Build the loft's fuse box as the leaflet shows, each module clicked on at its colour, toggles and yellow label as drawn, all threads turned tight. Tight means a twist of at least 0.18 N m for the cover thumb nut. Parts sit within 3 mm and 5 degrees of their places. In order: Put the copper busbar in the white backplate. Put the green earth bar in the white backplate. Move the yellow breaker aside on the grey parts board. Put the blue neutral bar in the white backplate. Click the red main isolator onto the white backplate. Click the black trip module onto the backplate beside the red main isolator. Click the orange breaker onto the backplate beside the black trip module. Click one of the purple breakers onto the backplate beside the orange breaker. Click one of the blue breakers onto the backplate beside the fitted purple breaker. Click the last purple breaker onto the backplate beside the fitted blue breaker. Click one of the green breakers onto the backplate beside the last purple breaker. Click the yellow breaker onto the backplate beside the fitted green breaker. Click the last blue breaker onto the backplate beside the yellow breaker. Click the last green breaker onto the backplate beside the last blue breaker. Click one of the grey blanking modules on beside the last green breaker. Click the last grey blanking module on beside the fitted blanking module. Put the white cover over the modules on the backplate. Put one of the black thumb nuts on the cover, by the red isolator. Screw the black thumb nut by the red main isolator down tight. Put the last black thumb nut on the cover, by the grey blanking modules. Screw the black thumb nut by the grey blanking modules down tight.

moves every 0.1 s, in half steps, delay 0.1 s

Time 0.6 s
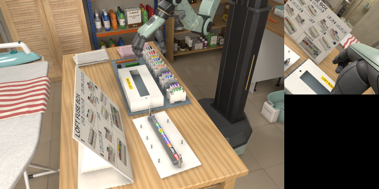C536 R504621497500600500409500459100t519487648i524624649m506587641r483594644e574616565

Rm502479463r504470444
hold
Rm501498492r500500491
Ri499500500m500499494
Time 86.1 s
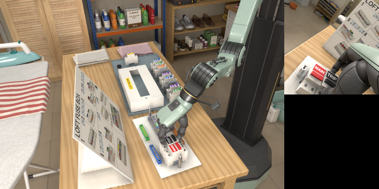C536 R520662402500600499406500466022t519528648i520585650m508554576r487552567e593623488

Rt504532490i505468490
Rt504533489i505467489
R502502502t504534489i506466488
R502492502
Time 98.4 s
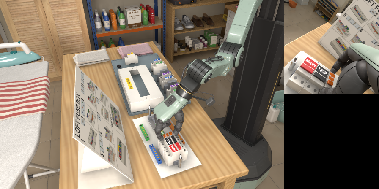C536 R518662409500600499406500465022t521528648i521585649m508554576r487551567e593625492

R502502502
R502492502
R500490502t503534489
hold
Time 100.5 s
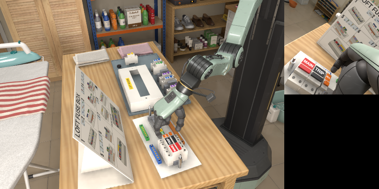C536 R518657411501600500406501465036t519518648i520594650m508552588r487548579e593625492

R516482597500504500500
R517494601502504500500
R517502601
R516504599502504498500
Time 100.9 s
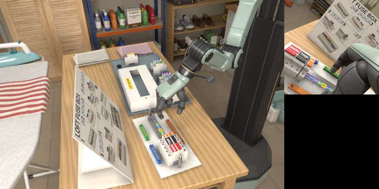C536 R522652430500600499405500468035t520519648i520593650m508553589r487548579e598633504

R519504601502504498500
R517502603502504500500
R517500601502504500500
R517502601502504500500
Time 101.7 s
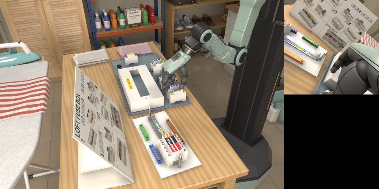C536 R530652474500600499404500473035t520519648i520593650m508553589r487548579e613644530

R513506573
R508510548502502500500
R503508524
hold
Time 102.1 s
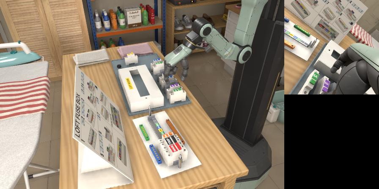C536 R533653491500600499403500475035t520519648i520593650m508553589r487548579e622646538

hold
hold
R500520500
R498540500
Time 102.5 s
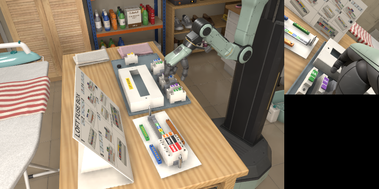C536 R533654491500600500403500476035t520519648i520593650m508553589r487548579e622646538

R500542500
R500532502
R500516502
R500506500
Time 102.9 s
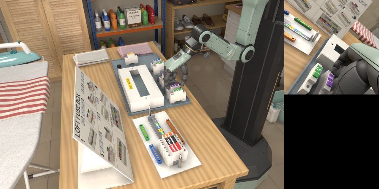C536 R532662492500600500403500475035t520519648i520593650m508553589r487548579e626646541

hold
Rt500501500i500498500
Rt500505500i500495500
Rt500508500i500492500
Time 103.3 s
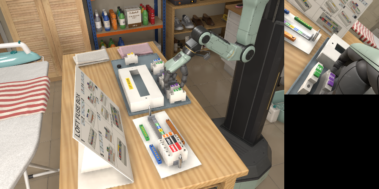C536 R532663492500600500403500476034t519520648i520593650m508553589r487548579e626646541

Rt500511500i500490500
Rt500503500i500496500
Rt501514497i502485497m500500497r500500498
Rt502527493i504473492m500500496r500500496
Rt503534489i505466488
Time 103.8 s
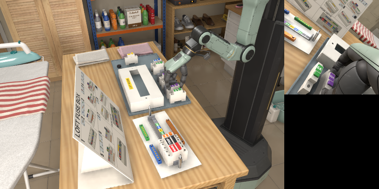C536 R532663492500600500403500476024t520526649i520586650m508553589r487548579e626646541

Rm500500496r500500496
Rt503536489i506465488m500500496r500500497
Ri506464488r500500497
Rm500500496r500501497
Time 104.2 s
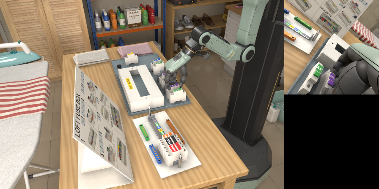C536 R532663492500600500403500476022t520528648i520585650m508553584r487548574e627646541

Ri506465488m500500496r500501497
R500494500t503533490i506467489r500501497
R500472500t503531491i505469490m500500497r500501497
R500446500t503530491i505470490m500501497
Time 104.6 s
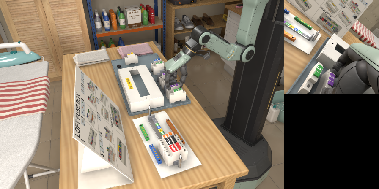C536 R532663492500600500403500476022t519528648i520585650m508553579r487549571e626646541

R500422500t503529492i504470491r500501498
R500408494i505471491r500502499
R493416468
R487436441500498498500
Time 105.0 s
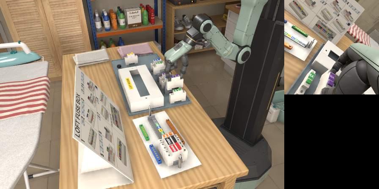C536 R532647491499600500403499476022t520528649i520585650m508554576r487551568e618645536

R482462419502496498500
R480484405500496500500
R480494401500496500500
R480498401500496500500
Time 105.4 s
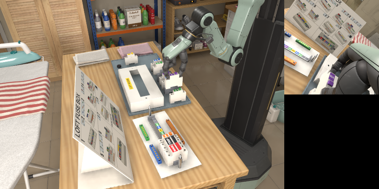C536 R529638475500600500404500474022t519528649i520585650m508554576r487552567e605641524

R480498401498496500500
R480500401498496500500
R480500401498496502500
R478500401498496502500
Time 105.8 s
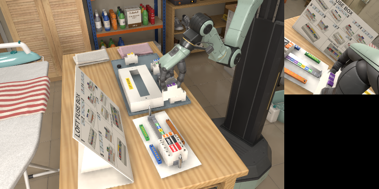C536 R524638453501600501404501471022t519528649i520585650m508554576r487552567e598636511

R478504403498496500500
R480510403498496500500
R480522405496496502500
R482534411496496502500
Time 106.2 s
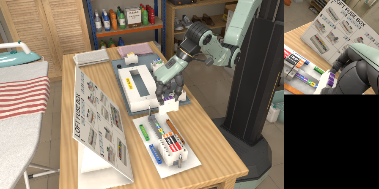C536 R519639431501600501405502468022t519528649i520585650m508554576r487552567e592629499

R485556431498496502500
R490572454
R495568478
R498552496
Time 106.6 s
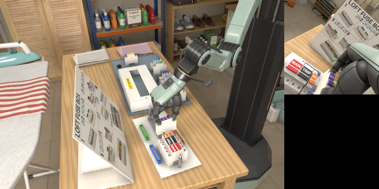C536 R516650415501600501406501466022t519528649i520585650m508554576r487552567e591625493

R498528502
R500510504
R500500502
hold
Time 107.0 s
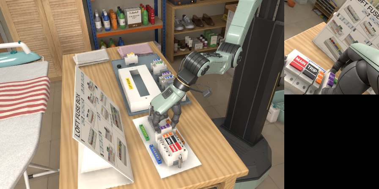C536 R516657415500600500406500466022t519528649i520585650m508554576r487552567e592626494

R500500500
R500504496
R502508492498502500500
R502512494
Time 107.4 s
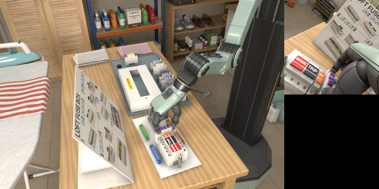C536 R516658414500600500406500466022t519528649i520585650m508554576r487552567e592626494

R502514496500502500500
R502516498
R502516500
R502518500
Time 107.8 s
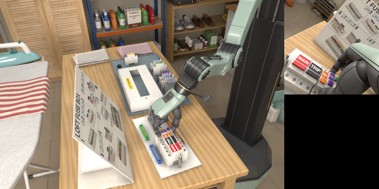C536 R516661413500600500406500467022t520528649i520585650m508554576r487552567e593626494

R500520500t504529491
R502522502t504530491i504470491
R502524502t504532490i505468490
R502524502t504534489i505466488
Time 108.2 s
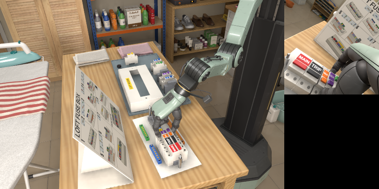C536 R516662413499600499406499467022t520528648i520585650m508554576r487552567e593627494

Rt505534489
R500504502
R500492502
R500492502
